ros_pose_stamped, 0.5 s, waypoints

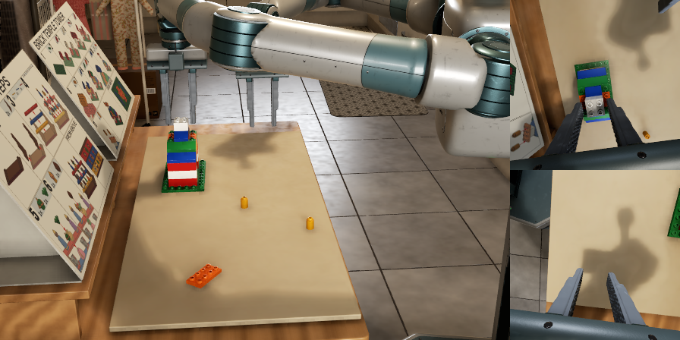R 534 -243 83, 0 0 -100, 98 19 0, 43. L 691 -39 160, 1 0 -100, -98 -19 -1, 43. Base. Camera 289 1445 711, 14 -90 -41, -99 -15 -2
right_pose: {position: {x: 0.5343, y: -0.2429, z: 0.0829}, orientation: {x: -0.638, y: -0.770, z: 0.001, w: 0.001}}
right_gripper: {position: 0.0433}
left_pose: {position: {x: 0.6914, y: -0.0389, z: 0.1596}, orientation: {x: -0.771, y: 0.636, z: -0.002, w: 0.002}}
left_gripper: {position: 0.0433}
base: {forward: 0.0000, left: 0.0000, turn_left: 0.000}

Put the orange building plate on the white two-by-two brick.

right_pose: {position: {x: 0.5342, y: -0.2430, z: 0.0828}, orientation: {x: -0.638, y: -0.770, z: 0.002, w: 0.001}}
left_pose: {position: {x: 0.6658, y: 0.0375, z: 0.1807}, orientation: {x: -0.734, y: 0.679, z: -0.002, w: 0.003}}
